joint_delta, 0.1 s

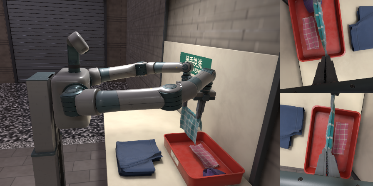R joints 98 22 -86 61 -81 95 -49, 758 -151 320, -1 13 -99, 100 -1 -1, 3. L joints 98 10 -87 54 -81 93 -46, 760 41 320, -1 -12 -99, -100 1 0, 3. Torso joints 752. Base. Camera 182 -1119 775, 21 93 -29, 98 -21 4

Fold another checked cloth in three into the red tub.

R501499499500499501500499 L500501500501500500500502 B500482500
